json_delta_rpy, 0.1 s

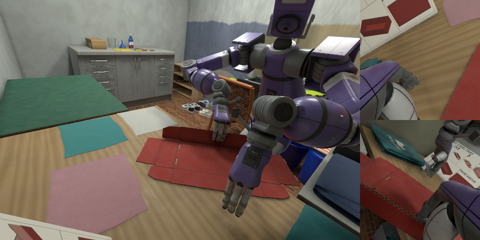R 445 43 37, 17 18 -97, 66 71 24, 35, tips 15 0 126, 21 50 125, 4 51 125, -12 51 122. L 607 244 53, -23 -8 -97, -91 -33 25, 96, tips 15 12 123, 21 -106 124, 4 -106 126, -12 -107 122. Base. Camera 934 393 406, -54 -70 -46, -81 57 8

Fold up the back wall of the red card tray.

{"right": {"position": {"x": -0.9, "y": -1.5, "z": 0.2}, "rotation": {"roll": 0.4, "pitch": -0.6, "yaw": -0.3}, "grip": 0.00, "thumb": {"thumb_x": 0.5, "thumb_y": 4.8, "thumb_z": -0.8}, "index": {"index_x": -0.1, "index_y": -1.6, "index_z": -1.0}, "middle": {"middle_x": 0.0, "middle_y": -1.1, "middle_z": -0.4}}}
